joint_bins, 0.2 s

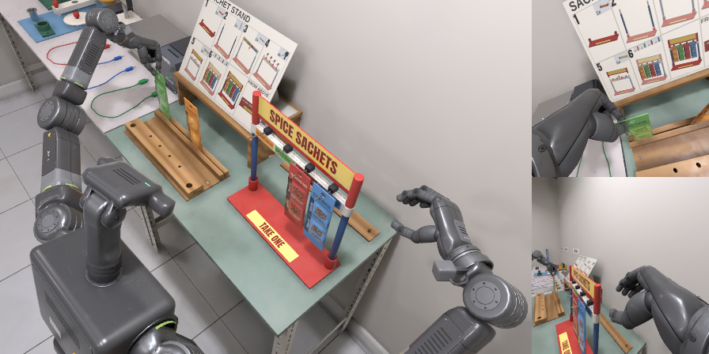R joints 125 61 -60 58 137 -81 -7, 539 -359 394, 8 78 -62, 75 36 56, 36, tips 15 21 124, 21 72 125, 4 72 125, -12 73 122, -27 75 109. L joints 128 60 -73 43 92 -90 -7, 586 553 216, 1 -26 -96, -100 -6 1, 0, tips 15 -40 124, 17 -53 125, 6 -43 69, -10 -40 61, -21 -40 56. Torso joints 128. Base. Camera 13 -479 1003, 49 44 -75, 71 -70 5

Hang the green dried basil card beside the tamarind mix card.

127 129 128 129 129 129 127 95 128 128 128 128 128 128 128 128 128 128 128 128 128 128 128 142 119 119 114 128 122 125 0 128 128 128 128 128 128 128 128 127 128 128 127 128 128 127 129 128 128 128
